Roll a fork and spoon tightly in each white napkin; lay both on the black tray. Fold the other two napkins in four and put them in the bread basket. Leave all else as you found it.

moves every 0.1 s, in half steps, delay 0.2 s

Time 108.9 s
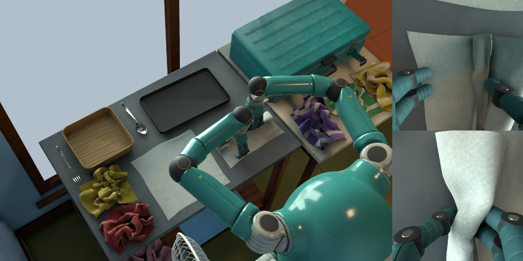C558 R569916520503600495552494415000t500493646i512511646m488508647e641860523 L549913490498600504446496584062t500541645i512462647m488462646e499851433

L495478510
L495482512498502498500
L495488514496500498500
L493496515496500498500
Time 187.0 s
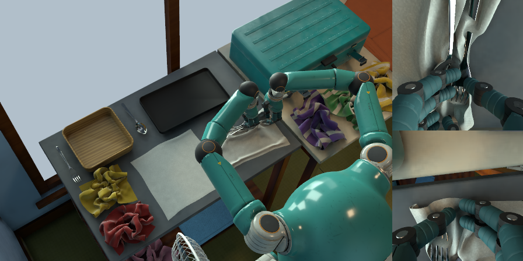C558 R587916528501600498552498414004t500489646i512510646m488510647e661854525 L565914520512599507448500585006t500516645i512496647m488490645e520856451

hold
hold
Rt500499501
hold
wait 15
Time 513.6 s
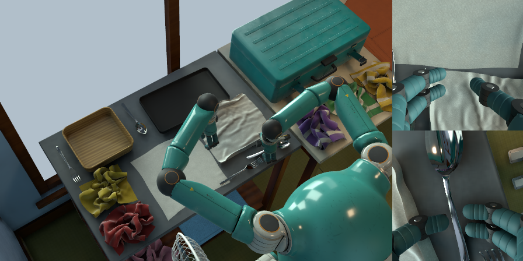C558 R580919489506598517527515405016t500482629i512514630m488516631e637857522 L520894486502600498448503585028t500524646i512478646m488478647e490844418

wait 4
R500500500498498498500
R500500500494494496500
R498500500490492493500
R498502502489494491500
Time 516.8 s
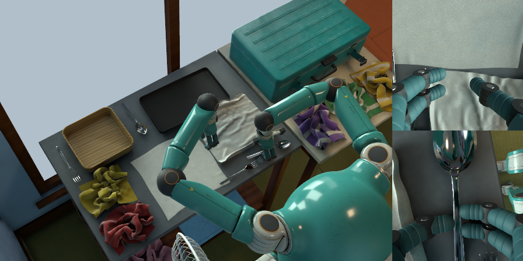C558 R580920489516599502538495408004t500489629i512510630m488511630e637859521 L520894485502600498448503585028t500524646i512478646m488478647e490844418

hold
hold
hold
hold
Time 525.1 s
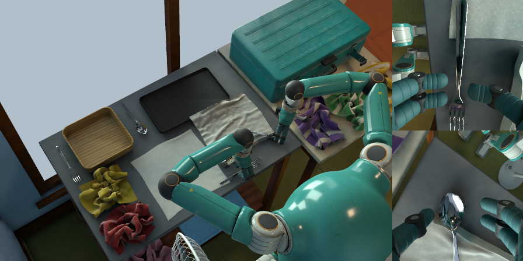C558 R595909503494598480469479407056t500463646i512536647m488536647e672853524 L554915464506600497448505585020t500519629i512482630m488482630e491856420

R500520500502500500500
R500518500
R500512500
R500508500
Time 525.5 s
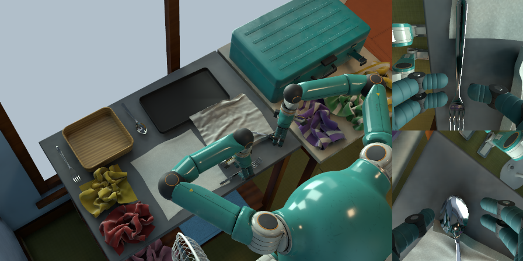C558 R595914503494598481469480407056t500463646i512536647m488536647e672856524 L554915464506600497448505585020t500519629i512482630m488482630e491856420

R500506500
Rt500499500
hold
Rt500498500
Rt500503500i500496500m500495500
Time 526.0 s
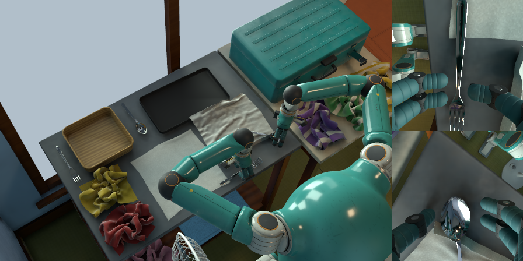C558 R595915503494598482469481407055t500464645i512536647m488536647e672857524 L554915464506600497448505585020t500519629i512482630m488482630e491856420

Rt500504501i500495500
Ri500495500m500495500
R498506498t500505501i500495500m500494500
Rt500505500i500495500m500494500e502496500
R500506496496498502500t500505500i500495500m500494500
Rt500506500i500495500m500494500
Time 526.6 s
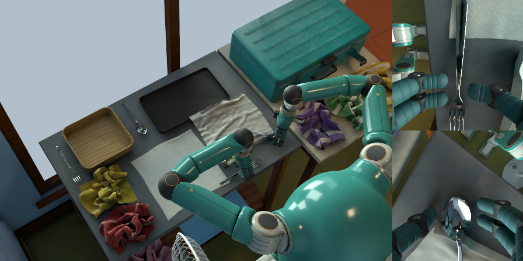C558 R595915503494598482469481407047t500467646i512531647m488531647e672857524 L554915464506600497448505585020t500519629i512482630m488482630e491856420

Rt500505500i500495500m500494500
Rt500505500i500495500m500494500
Rt500505500i500495500m500494500
Rt500505500i500495500m500494500
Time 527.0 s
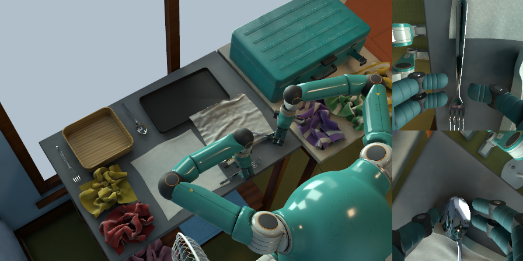C558 R595915503493598481470480407035t500472646i512525647m488524647e672856524 L554915464506600497448505585020t500519629i512482630m488482630e491855420

Rt500505500i500495500m500494500
Rt500505500i500495500m500494500
Rt500505500i500495500m500494500
Rt500500501i500494500m500494500
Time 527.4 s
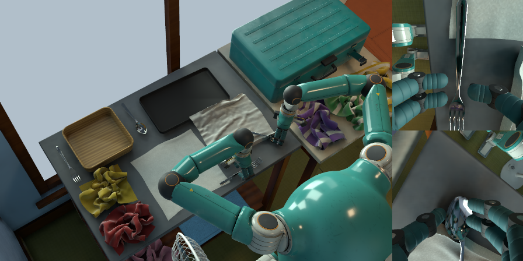C558 R595915503493598480470479407023t500478645i512519647m488517647e672856524 L554915464506600497448505585020t500519629i512482630m488482630e491855420

R498502500t500499500i500500499m500494500
Rm500494500
Rm500494500
R500502500t500505499i500495499m500497498
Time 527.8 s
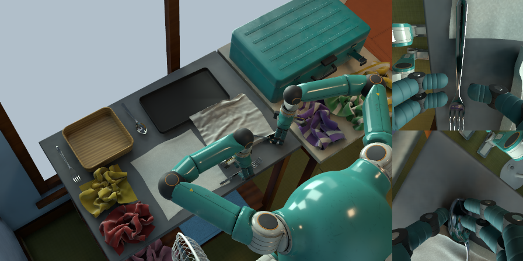C558 R595915503493598480470479407015t500481646i512516647m488510647e672856524 L554914464506600497448505585020t500519629i512482630m488482630e491855420

Rt500513496i500488497m500492495
Rt500517494i500485496m500491494
Rt500510496i500491497m500494497
Ri500492497m500493497
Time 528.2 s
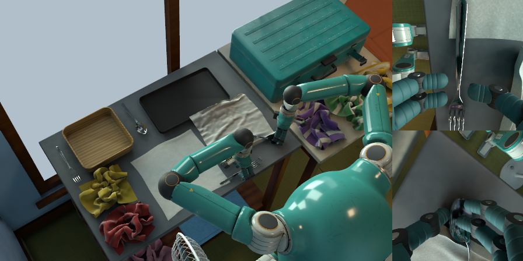C558 R595915502493598480470479407009t500484645i512514646m488505646e672856524 L554915464506600497448505585020t500519629i512482630m488482630e491855420

Rt500508497i500492497
R500504500500500500500t500510496i500490496m500490496 L500500500
hold
Rt500512495i500489496m500489495
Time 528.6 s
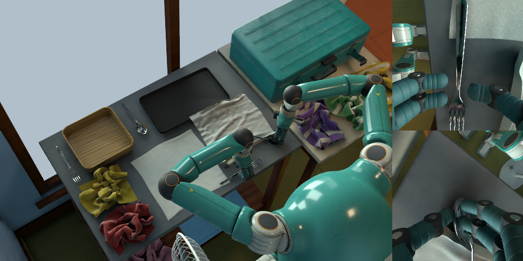C558 R595915502493598480470479407005t500487644i512512646m488506645e672856524 L554914464506600497448505585020t500519629i512482630m488482630e491855420

hold
R502502502t500513494i500487495m500488494
R502498502500500498500
R502496502t500514494i500486495m500486494
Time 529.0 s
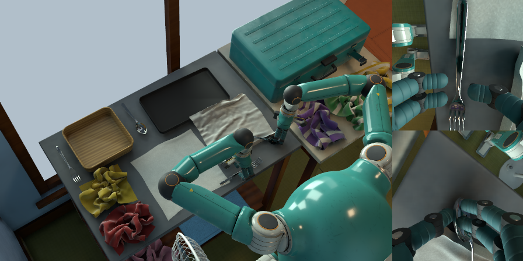C558 R595915502493598479470478407004t500488643i512512646m488506645e672856524 L554914464506600497448505585020t500519629i512482630m488482630e491855420

R502492502t500514494i500492497m500484493
R502488502
R500486502502500498500t500515493i500491496m500483492
R498484502500498500500
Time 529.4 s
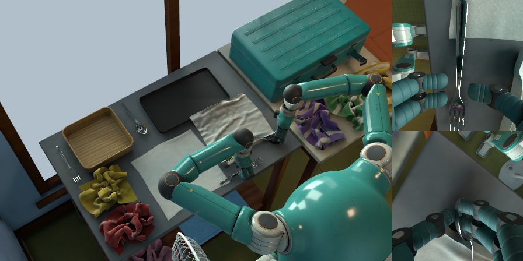C558 R595914503493598479470478407000t500490643i512507644m488505646e672856524 L554915464506600497448505585020t500519629i512482630m488482630e491855420

R498484500i500489495m500483491
R498480502498496500500
R498478502496496500500
R496476502496496502500
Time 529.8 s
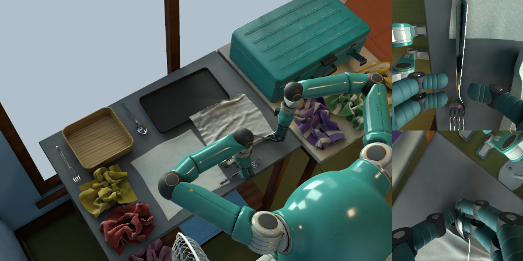C558 R595911503494598479471478407000t500490643i512507645m488505646e672854524 L554914464506600497448505585020t500519629i512482630m488482630e491855420

R496478500498496502500
R496484500
hold
hold
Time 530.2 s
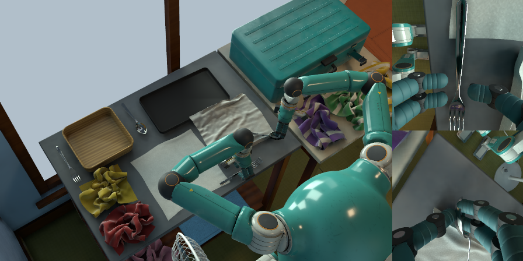C558 R594906503494597477474476407000t500490643i512507645m488505646e671853524 L554914464506600497448505585020t500519629i512482630m488482630e491855420

hold
R491496507496492502500 L500502500
R481490513494484504500m500482490 L502504500
R477490516496482504500 L502506500
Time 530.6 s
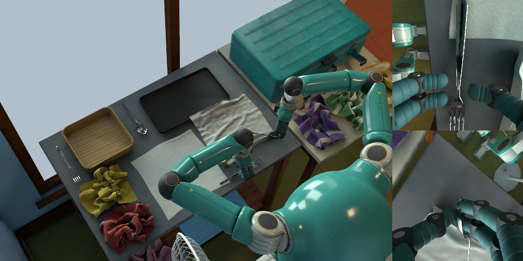C558 R594905503494597477474476406000t500490643i512507645m488505646e671853525 L554914464506600497448505585020t500519629i512482630m488482630e491855420

R477492516496480504500 L500506500500500498500
R477492516496480504500 L500506500
R475494516496480506500 L500504502
R475496516496482506500 L502504502
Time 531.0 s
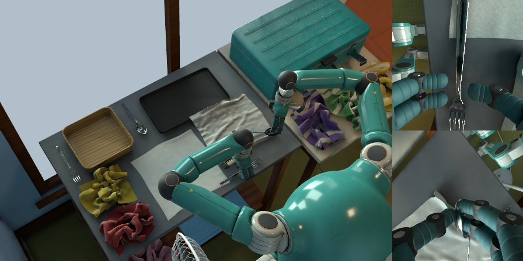C558 R589903507495596471489471405000t500490643i512507645m488504646e666854525 L554916464506600497448506585020t500519629i512482630m488482630e491856420

R475498516494482504500 L502506500
R473500518494482504500 L502506500500500498500
R473500518496480504500i500490496m500482490 L500504500
R471502518496480504500 L500504500
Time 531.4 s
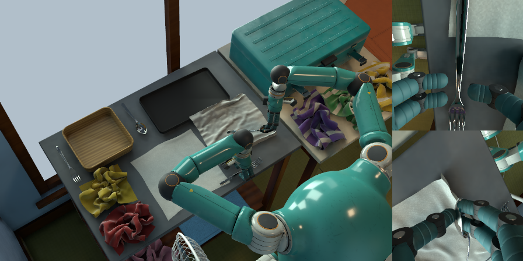C558 R583902510496594467503467406000t500490643i512507645m488504646e660855525 L554917464507600497448506585020t500519629i512482630m488482630e491857420

R468504520496482502500e452498496 L500506500
R464508523496482500500 L500506500
R464510525496482498500 L500504500498500498500
R464514523494482498500 L500504500
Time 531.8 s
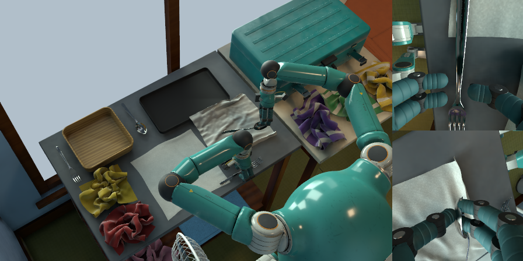C558 R577903514500593463517463409000t500490643i512508645m488504646e651856524 L554918464507600497448506585020t500519629i512482630m488482630e491858420

R468516522494482498500 L500504500
R475516518496482500500 L500506500
R481514513496482500500 L500506500
R489514507498488500500 L500504500
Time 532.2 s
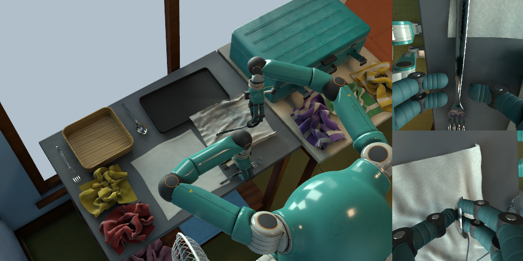C558 R570906519507591459528459414000t500490643i512508645m488504646e637857522 L554919464508600497448507585020t500519629i512482630m488482630e491858420

R494514504 L500504500
R496516504t500514494m500481489 L500504500
R496518502 L500504500
R498518502500498500500 L500504500
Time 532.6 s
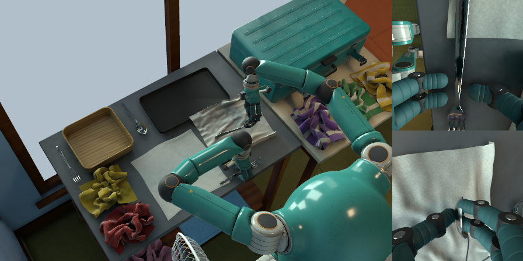C558 R568909521510590458534457416000t500490643i512508645m488504646e631859519 L554920464508600497448507585020t500519629i512482630m488482630e491859420

R498518502 L500504500
R500518502 L500504500
R500518502 L500506500
hold
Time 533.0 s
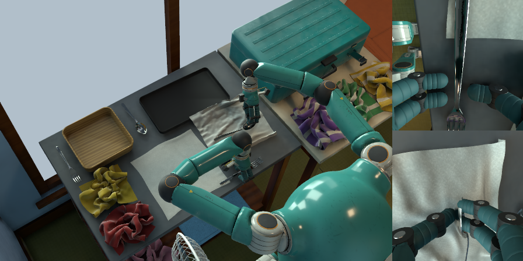C558 R567913521510590458535457417000t500490643i512508645m488504646e630860519 L554920464508600497448507585020t500519629i512482630m488482630e491859420

hold
hold
R498502498500498500500t500507497i500495498m500490495 Lt500496501i500505500m500505500
Rt500500499i500499500m500499500
Rt500499500i500502500m500502500
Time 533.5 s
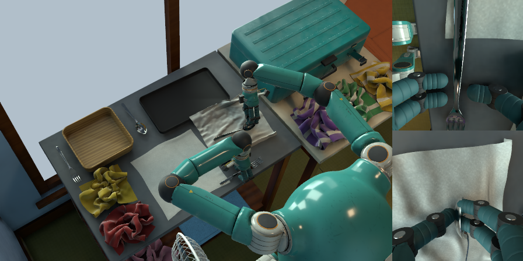C558 R567914521510590458535457417000t500490644i512508645m488504646e630862518 L554921464508600497448507585020t500519628i512482630m488482630e491860420

R498500500502500500500t500498500i500503500m500503500 L502504498t500498501i500505500m500505500
Rt500497500i500504500m500504500 Lt500498501i500504500m500505500
R500498500t500491501i500509501m500513500 Lt500498501i500504500
R500496500t500482501i500517501m500522500 Lt500497501i500504500m500505500
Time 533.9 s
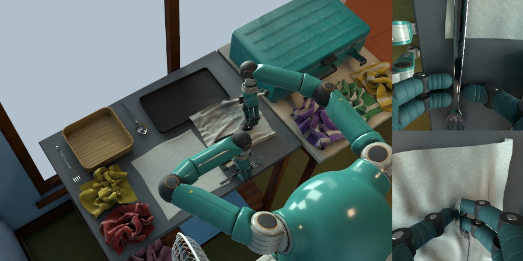C558 R567915521511590458536457417003t500487644i512509646m488506646e629862518 L554921464508600497448507585011t500515628i512487630m488487630e491860420

Rt500483501i500518501m500521500 Lt500497501i500504500m500505500
R498496502t500489500 Lt500501501i500500501m500500501
R500496502t500493501 Lt500500499i500501500m500501499
R500496502t500494501i500503500 Lt500498498i500502498m500502497
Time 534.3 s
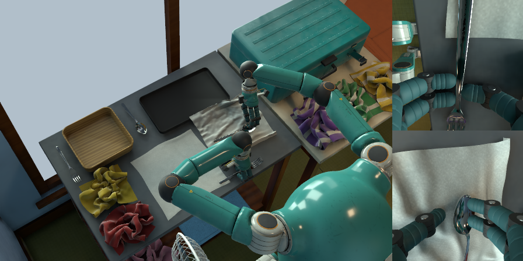C558 R567914521511591459536458417031t500475645i512523647m488523646e629861518 L554921464508600497448507585004t500512629i512491630m488491631e491860420

R500494502t500495501 Lt500496498m500503497
R498492502t500496501
R498492500t500499501 Lt500496499i500503499m500503499
R500490502t500502500
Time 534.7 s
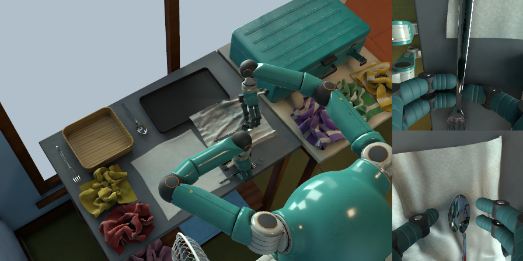C558 R567913521511591459536458417045t500467645i512530647m488530646e629861518 L555921464508600497448507585004t500512628i512491629m488492630e491860420

R500488504
R500484506
R498484504
R498482504504498502500
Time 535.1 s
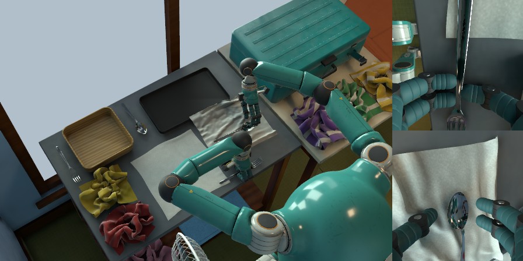C558 R566911522511591459536458417045t500467646i512530647m488530646e629860518 L554921464508600497448507585003t500512628i512491630m488492630e491860420

R500482504510494503500
R502482504512494503500e510476507
R504482504512494501500e510478505
R504478504510494501500
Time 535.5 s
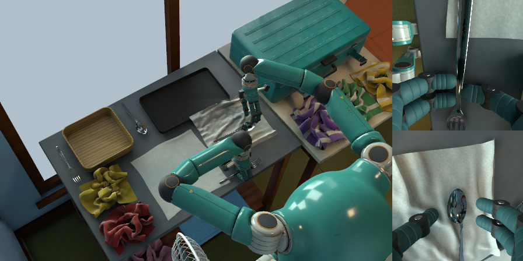C558 R566907523510592462538461416045t500468646i512530647m488530646e629857518 L554921464508600497448507585003t500512628i512491630m488492630e491860420

R504480504510494501500
R502488502
Lm500504498
R500500500
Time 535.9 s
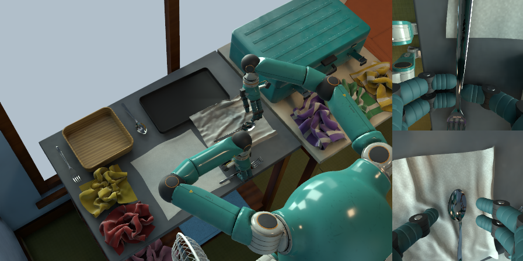C558 R567903524511595470542468415045t500468646i512530647m488530646e631853519 L554921464508600497448507585003t500512628i512491630m488492630e491860420

hold
R502500500502500502500t500504500i500495500m500497501
R508496501504498502500t500512500i500489500m500489501 L500500500
R518492499508498503500t500504499i500497499m500498500 L500496500
